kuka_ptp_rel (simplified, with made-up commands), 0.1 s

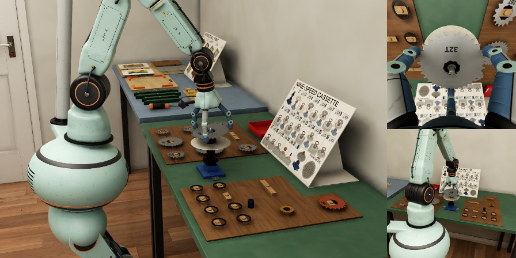R joints 24 9 128 11 30 -84, 353 -147 157, 12 0 -99, 63 77 8, 127, tips 0 -72 147, 63 35 147, -61 34 147. Torso joints 291. Base. Camera -362 -1550 718, 40 86 -33, 91 -42 -1

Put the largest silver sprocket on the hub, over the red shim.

PTP_REL {A1 -0.08, A2 0.06, A3 -0.10, A4 -0.12, A5 0.11, A6 0.54}
GRIP(111.8)
